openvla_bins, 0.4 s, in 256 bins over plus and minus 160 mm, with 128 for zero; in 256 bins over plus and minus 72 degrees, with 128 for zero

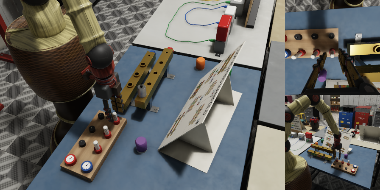R -109 67 1004, 8 68 73, 41 -69 60, 45. Base. Camera 859, -8 -68 -73

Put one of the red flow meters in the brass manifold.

130 142 143 128 128 129 86 128 128 128
